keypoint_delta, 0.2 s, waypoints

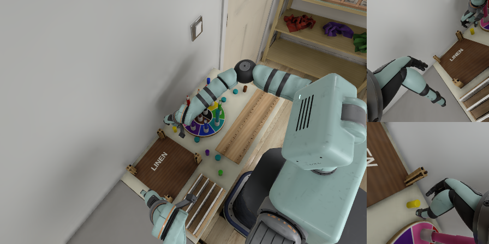R -159 874 456, 6 99 14, -93 0 37, 26, tips 12 12 105, 13 66 105, 5 36 62. L -161 678 75, 0 100 0, 80 0 -60, 81, tips 13 10 103, 18 -89 104, 3 -90 105. Base. Camera 1684, -11 87 47, 99 12 0

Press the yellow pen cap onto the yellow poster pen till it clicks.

R501504500495500501504499498t500500500i500500500m499501499 L501500500499500501499500501 B501501501
